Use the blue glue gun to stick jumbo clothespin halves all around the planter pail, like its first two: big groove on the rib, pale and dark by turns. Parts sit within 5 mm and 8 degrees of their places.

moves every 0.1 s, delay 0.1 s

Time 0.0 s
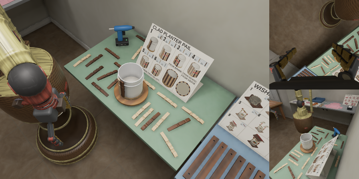C556 R436665322500600500492500600132e374549393

R499498501
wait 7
R498498502
R497497502
hold
hold
hold
hold
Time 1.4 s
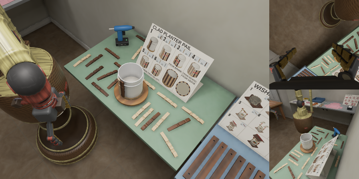C556 R436664323500600500492500600132e374548393

hold
hold
R502496509500500500460
R505493518500500500460
R511488532500500500460
R515485543
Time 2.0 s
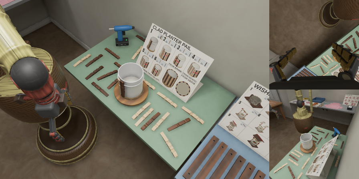C556 R438663327500600500492500600131e373548395

R518483550500500500460
R520483552500500500460
R520483553501500500460
R520482553501500499460
R519482553501500499460
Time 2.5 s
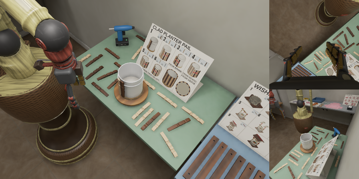C556 R448655353500600499492501600091e368545406

R520482553501500500460
R520482553501500500460
R521483553501500500460
R520483553502500499460
R520483553502500499460
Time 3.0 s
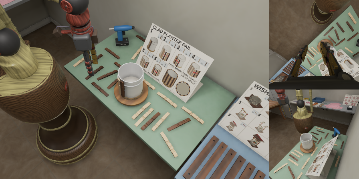C556 R459646381500600498492502600045e365544413

R520483552501500499460
R520484553501500500500
R521484553
R521484552
R520484550
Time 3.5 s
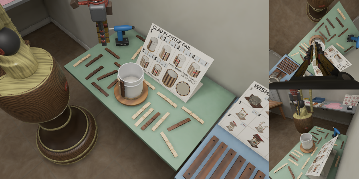C556 R470638409500600499493501600000e368543416

R518485547
R513488536
R508492523
R504495509
hold
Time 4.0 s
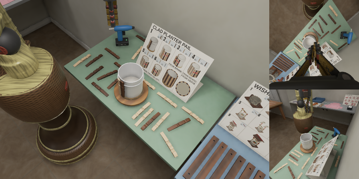C556 R478633428500600499492501600000e374544419

hold
hold
hold
R499499500
R499499499
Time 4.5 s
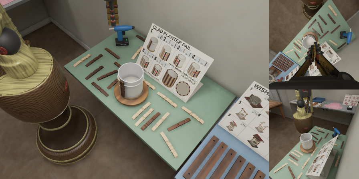C556 R478633428500600500492500600000e375544419

R499499498
hold
hold
hold
B500498502
B502492508
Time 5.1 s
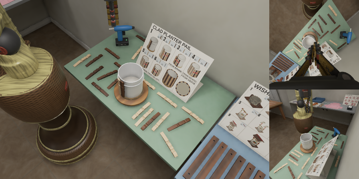C556 R478633428500600500492500600000e375544419

B504483516
B506474525
B508465534
B511457542
B513449549
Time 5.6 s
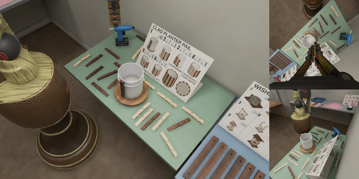C556 R481633427500600500484500599000e378544411

B515443555
R499499499 B517439560
B518435563
B519432566
B519430568
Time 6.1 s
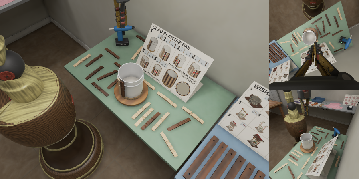C556 R487633425500600500466500594000e391544390

B519430568
B519431567
B518433564
B517437561
B516442556
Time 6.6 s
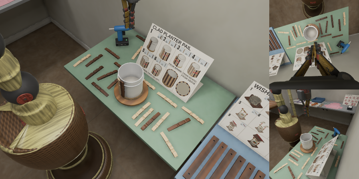C556 R497633425500600500442500582000e411544367

B514448551
B511454544
B509462537
B507470529
B505479520
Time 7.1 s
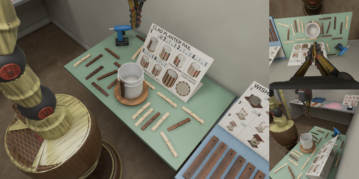C556 R503633426500600500430500571000e428544354

B503489510
hold
hold
hold
hold
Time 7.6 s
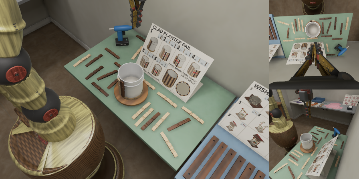C556 R503633427500600500428500569000e432544352

hold
hold
hold
hold
hold
R500502498e503504503
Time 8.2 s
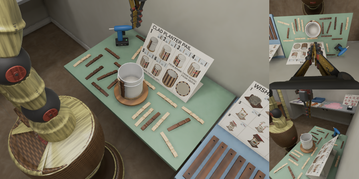C556 R503633427500600500428500569000e432544352

R500508498e503511503
R500516498e503518503
R500521498e503522503
R500526499e503523504
R500524498e503523503
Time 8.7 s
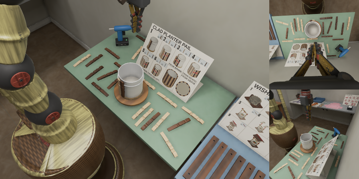C556 R503641427500600500428500569000e432550352

R500522498e503523503
R500520498e502523502
R500520498e503523503
R500519499e503522503
R500519499e503522503
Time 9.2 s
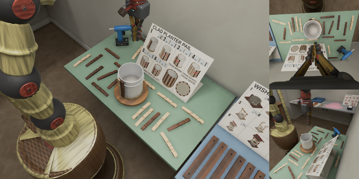C556 R503654427500600500428500569000e432562352

R500520499e502522503
R500520498e502522502
R500519498e502522502
R499519498e502522502
R499517498e502522502
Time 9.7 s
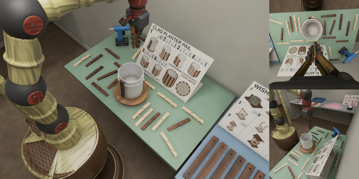C556 R504665427500600500428500569000e432573352

R500511499e502519502
Re502511502
hold
R500499498
hold
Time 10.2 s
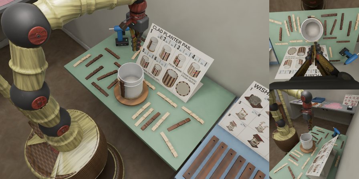C556 R503669427500600500428500569000e432580352

hold
R496504504500496500540
R492511512500491500500
R485521523500484500500
R480530532500478500500
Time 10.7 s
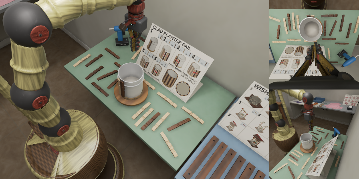C556 R502671429500600500424500565000e433580353

R475535537500474500500
R474537539501472500500
R474537539501472501500
R474537539501472501500
R475537540501472501500
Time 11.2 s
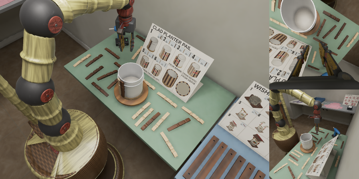C556 R488692451500600499402500520040e436585366

R474537540501471500500
R474537540502471500500
R474537540502472501500
R474537540501472501500
R475538540501472500500
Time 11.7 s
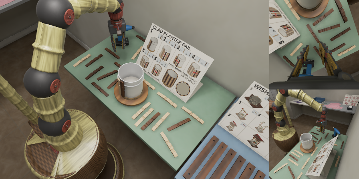C556 R476710470500600499403500474040e438593385

R475537539501472500500
R476536537502473501500
R481535529502479501500
R487532520501485500500
R493523510501492500500
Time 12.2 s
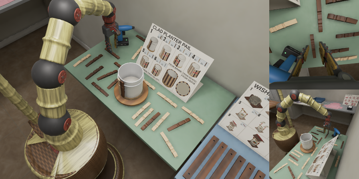C556 R463732491500600499427499431040e438607404

R498514502
R501505499
hold
R500498499501500500500
hold
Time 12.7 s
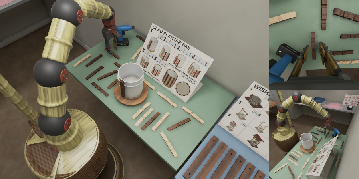C556 R462738493500600499431500428040e438611408

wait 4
R501497498
hold
hold
hold
R501503500500500500490
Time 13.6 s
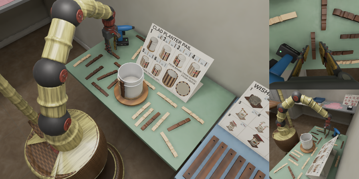C556 R462737493500600500431500428040e438610408

R501508501
R501513502
R501514502
R501511500
R501507498
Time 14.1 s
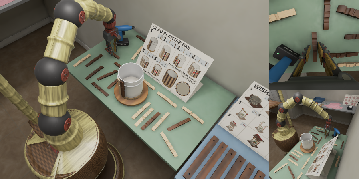C556 R463743495500600499431500428030e439614411

R500502498
hold
hold
hold
R500499499
hold
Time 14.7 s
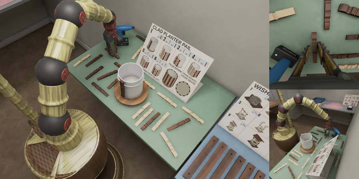C556 R463745494500600500431500428030e439615412

R500499499
R500499499
hold
R500499498
R500499498
R500500498
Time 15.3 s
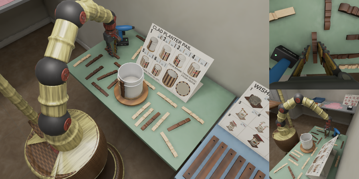C556 R463746494500600500431500428030e439615412

hold
R500500499
hold
R500499499
R500498499
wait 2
